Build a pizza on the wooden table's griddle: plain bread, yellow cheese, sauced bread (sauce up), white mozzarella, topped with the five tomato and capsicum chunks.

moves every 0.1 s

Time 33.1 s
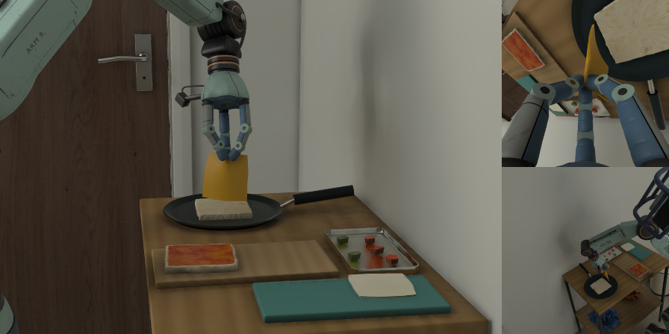C513 R488576613506591460579520557001t500491648i507504649m492505648e439487571

R495517517
R497521511500500500500
R498521515499500500500
R497519521498500500500
R497519523497500499500
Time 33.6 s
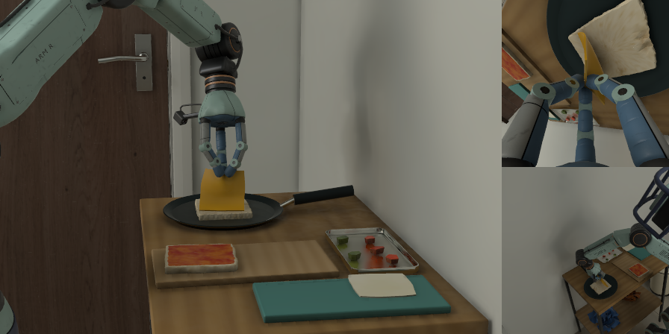C513 R487587622506590457579522557001t500491648i507504649m492505648e441496580

R498519520497500499500
R498519516
R498517512498500500500
R498515508
R499512506499500499500
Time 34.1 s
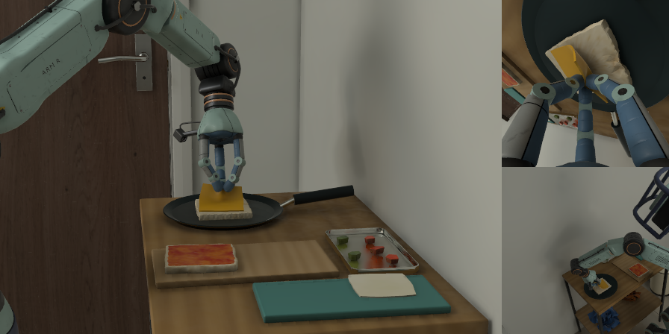C513 R486596630506588454580524556001t500491648i507504649m492505648e443507589

R500507503t500501498i497498497m503498497
Rt500493499i506503498m494503498
Rt500487499i512507498m489506498
Rt500487499i513507498m488507499
Ri509505500m492505500
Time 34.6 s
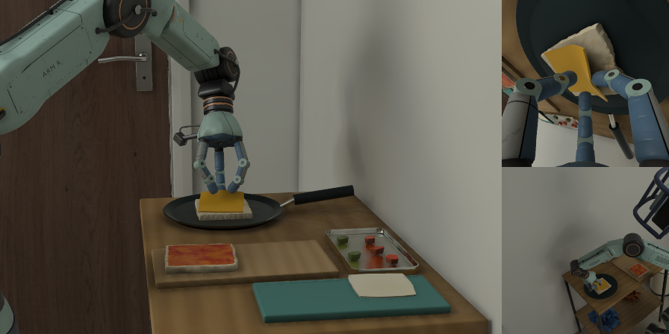C513 R486597630507588453580523556022t500480647i516509646m484509646e443509590

Rt500497500
hold
Rt500494500i506503500m494503500
R500499500t500493500i506504500m494503500
R500498502t500495500i504503500
R499496505502500501500t500487500i512507500m488507500
